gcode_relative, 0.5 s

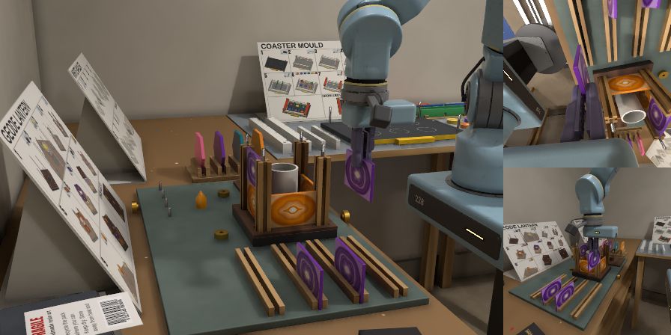R 431 162 174, 1 0 -100, 100 1 1, 4. Base. Camera 806 905 406, -25 -92 -29, -97 26 0

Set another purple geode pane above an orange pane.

G91 G1 X20.0 Y-98.7 Z73.6 A0.0 B0.0 C0.0 S0.0
